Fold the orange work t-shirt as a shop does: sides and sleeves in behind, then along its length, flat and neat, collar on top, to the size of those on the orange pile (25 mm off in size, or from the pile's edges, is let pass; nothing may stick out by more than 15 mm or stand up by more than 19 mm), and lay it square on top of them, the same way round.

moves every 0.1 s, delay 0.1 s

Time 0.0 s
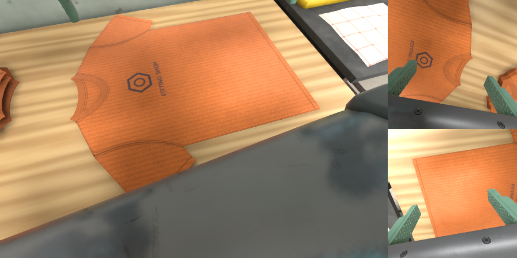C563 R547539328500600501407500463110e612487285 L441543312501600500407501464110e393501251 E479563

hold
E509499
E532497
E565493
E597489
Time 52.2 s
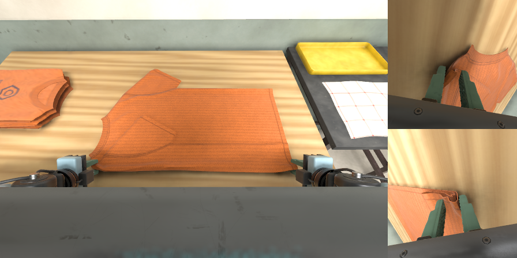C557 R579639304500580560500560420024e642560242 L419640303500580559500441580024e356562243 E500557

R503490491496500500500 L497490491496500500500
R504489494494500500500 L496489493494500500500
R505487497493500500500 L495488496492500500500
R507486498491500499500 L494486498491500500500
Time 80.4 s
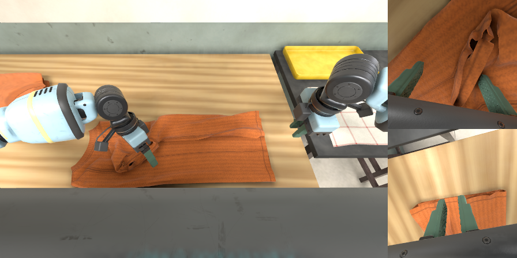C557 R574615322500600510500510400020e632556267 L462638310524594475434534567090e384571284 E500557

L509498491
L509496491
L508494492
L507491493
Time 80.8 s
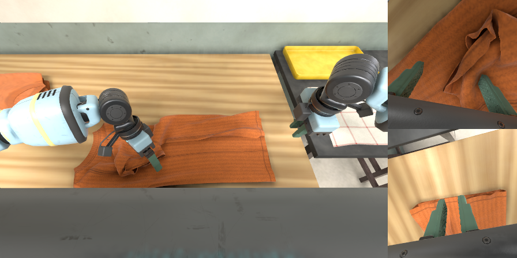C557 R574615322500600510500510400020e632556267 L465637306524594475434534567090e384572284 E500557

L506487493
L504481496
L501476499
L496474505
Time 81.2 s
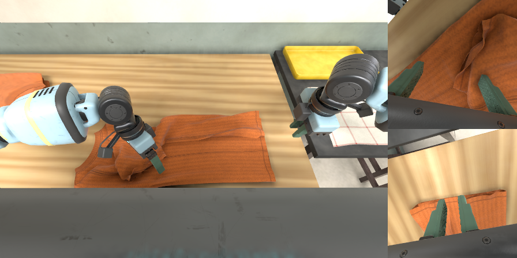C557 R574615322500600510500510400020e632556267 L468631304524594475434534567090e385570285 E500557

L492475509
L493484507e496488501
hold
L500500500
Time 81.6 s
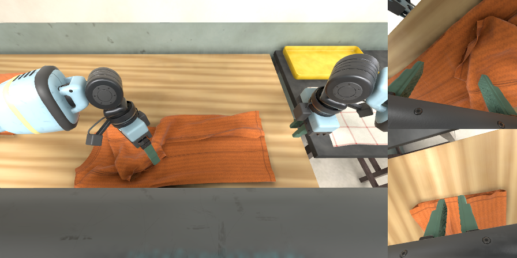C557 R574615322500600510500510400020e632556267 L466621306524594475434534567090e383565286 E500557

hold
L500500500
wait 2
L494499501501502501520
L487497503502505501500
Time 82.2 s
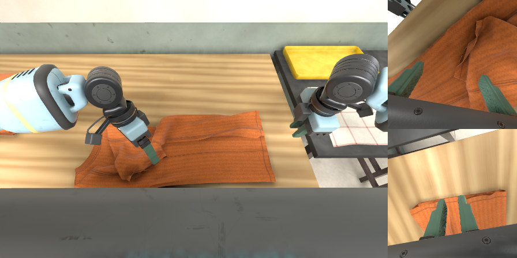C557 R574615322500600510500510400020e632556267 L465621306524594475435534567090e383565286 E500557

L480495505503507501500
L475493506504509501500
L469492507505511502500
L464491509505513503500
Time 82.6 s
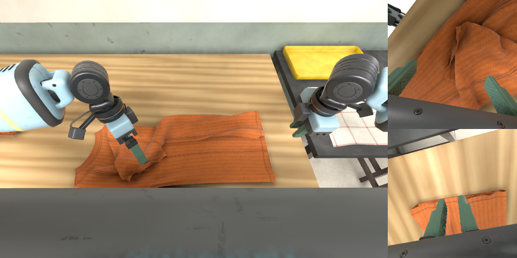C557 R574615322500600510500510400020e632556267 L456618309519596478443529577110e379562283 E500557

L460491510506514503500
L459492510506514502500
L459494509506514503500
L459495510506514503500e485488483
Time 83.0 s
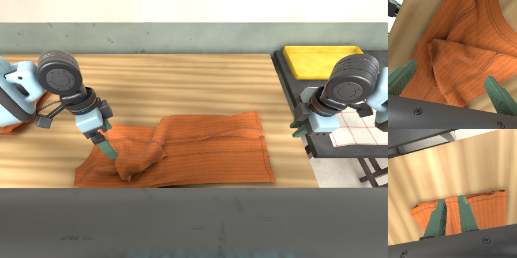C557 R574615322500600510500510400020e632556267 L438615313512598484459520589110e371558276 E500557

L460495511506514503500
L460496510506514503500
L461497510506514503500
L463498510506514502500
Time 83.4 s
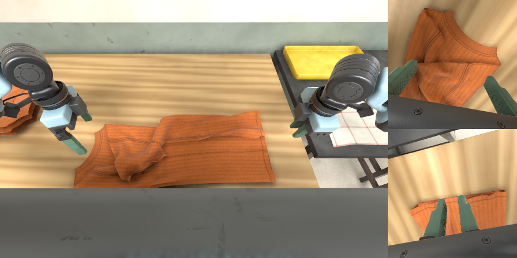C557 R574615322500600510500510400020e632556267 L420613317505600491479510597110e364553267 E500557

L468499508505512502500
L473499507504510502500
L479499506503507502500
L485500504503505501500
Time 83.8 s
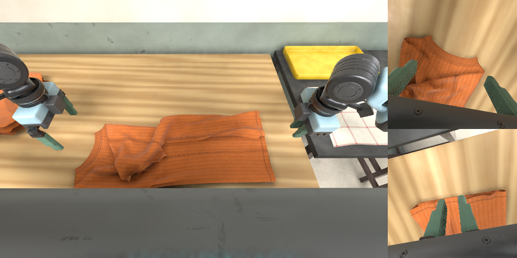C557 R574615322500600510500510400020e632556267 L407612321501600498496502600110e360551260 E500557

L492500502
hold
L500500500
hold
L501501500500501500485
L503504500
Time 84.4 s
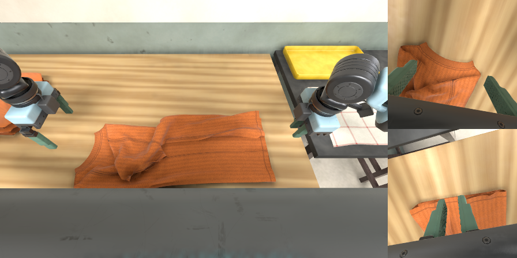C557 R574615322500600510500510400020e632556267 L403612322500600500499500600110e359551258 E500557

L506507499500502500500
L509512498500504500500
L511517498500505500500
L512521498500504500500
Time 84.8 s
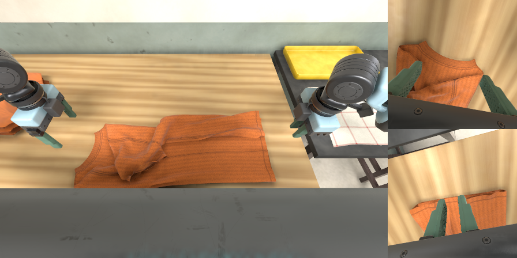C557 R574615322500600510500510400020e632556267 L406615321500600500503500600095e360552259 E500557

L511523498500504500500e505506508
L510525499500504500500e505506508
L508525500500504500500
L505524499
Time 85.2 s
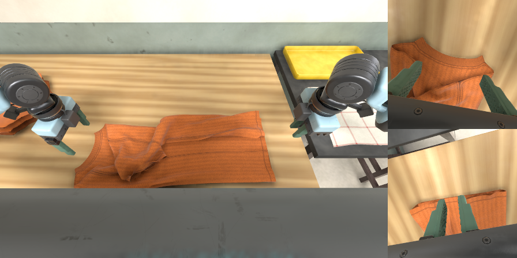C557 R574615322500600510500510400020e632556267 L411625321500600500509500600095e362555262 E500557

L503523499500502500500
L502521500
L501519500
L500517500
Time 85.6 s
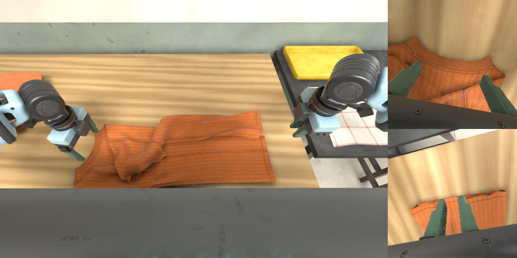C557 R574615322500600510500510400020e632556267 L413636320500600500513500599095e364559264 E500557

L500515500500501500500
L500512500
L500510500
L500506500
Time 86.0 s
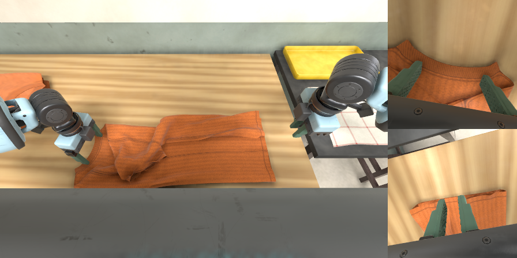C557 R574615322500600510500510400020e632556267 L413643320500600500514500599095e365562265 E500557

hold
hold
hold
L500503500
L500505500
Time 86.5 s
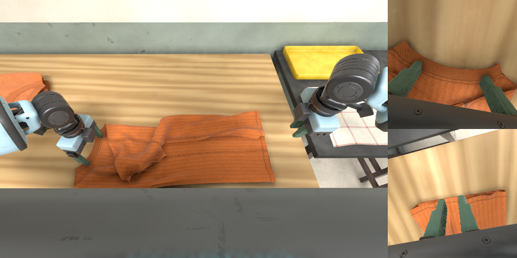C557 R574615322500600510500510400020e632556267 L413644320500600500514500599095e365563265 E500557

hold
hold
L499504500
L497504501499499500500
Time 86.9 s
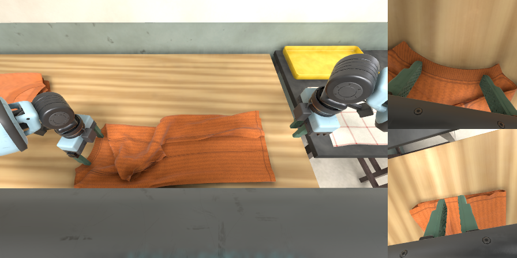C557 R574615322500600510500510400020e632556267 L413644321500600501514499599095e365563265 E500557

L495504502
L493504502499498500500
L491504503
L490504503499498501500
